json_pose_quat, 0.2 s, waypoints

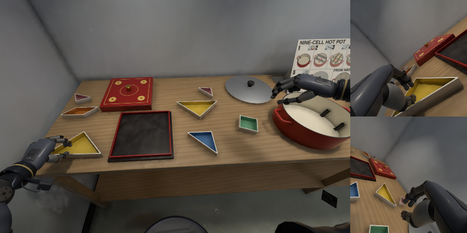R 476 -422 227, 37 33 -87, 64 58 50, 15, tips 15 32 125, 24 62 126, 6 62 125, -10 40 66, -21 39 60. L 444 378 71, 50 -4 -87, -86 8 -50, 16, tips 15 -32 124, 24 -62 125, 7 -62 125, -10 -40 66, -22 -39 60. Base. Camera 129 -9 559, 67 -7 -74, -11 -99 0
{"right": {"position": [0.476, -0.422, 0.227], "rotation": [0.104, 0.392, 0.883, 0.235], "gripper": 0.015, "thumb": [0.015, 0.032, 0.125], "index": [0.024, 0.062, 0.126], "middle": [0.006, 0.062, 0.125], "ring": [-0.010, 0.040, 0.066], "little": [-0.021, 0.039, 0.060]}, "left": {"position": [0.444, 0.378, 0.071], "rotation": [0.175, -0.652, 0.712, -0.191], "gripper": 0.016, "thumb": [0.015, -0.032, 0.124], "index": [0.024, -0.062, 0.125], "middle": [0.007, -0.062, 0.125], "ring": [-0.010, -0.040, 0.066], "little": [-0.022, -0.039, 0.060]}, "base": [0.000, 0.000, 0.000]}

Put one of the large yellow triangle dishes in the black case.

{"right": {"index": [0.023, 0.062, 0.126], "middle": [0.006, 0.062, 0.126]}, "left": {"position": [0.444, 0.377, 0.059], "rotation": [0.176, -0.655, 0.710, -0.190], "thumb": [0.015, -0.031, 0.124], "index": [0.024, -0.063, 0.125], "middle": [0.007, -0.063, 0.125], "ring": [-0.010, -0.040, 0.067], "little": [-0.021, -0.039, 0.060]}}
